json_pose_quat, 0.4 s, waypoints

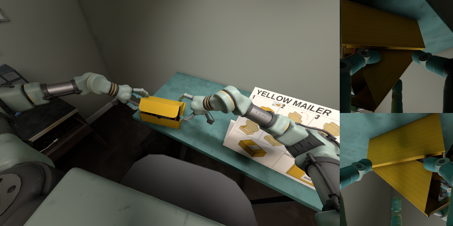R 515 67 109, 34 61 -71, -60 73 34, 84, tips 0 -49 147, 46 27 146, -42 25 146. L 509 312 107, 50 -54 -68, 58 79 -19, 55, tips 0 35 146, 30 -18 147, -32 -17 147. Base. Head 17 49. Camera 100 26 542, 63 19 -76, 30 -96 0
{"right": {"position": [0.515, 0.067, 0.109], "rotation": [0.268, -0.254, 0.890, 0.268], "gripper": 0.084, "thumb": [0.000, -0.049, 0.147], "index": [0.046, 0.027, 0.146], "middle": [-0.042, 0.025, 0.146]}, "left": {"position": [0.509, 0.312, 0.107], "rotation": [0.343, 0.250, 0.881, -0.208], "gripper": 0.055, "thumb": [0.000, 0.035, 0.146], "index": [0.030, -0.018, 0.147], "middle": [-0.032, -0.017, 0.147]}, "base": [0.000, 0.000, 0.000], "head": [0.300, 0.851]}

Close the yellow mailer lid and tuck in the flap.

{"right": {"position": [0.468, 0.046, 0.170], "rotation": [0.253, -0.353, 0.883, 0.177], "gripper": 0.085, "thumb": [0.000, -0.050, 0.146], "index": [0.044, 0.026, 0.146], "middle": [-0.043, 0.025, 0.146]}, "left": {"position": [0.505, 0.311, 0.104], "rotation": [0.335, 0.264, 0.882, -0.200], "gripper": 0.052, "index": [0.030, -0.017, 0.147], "middle": [-0.027, -0.018, 0.147]}}
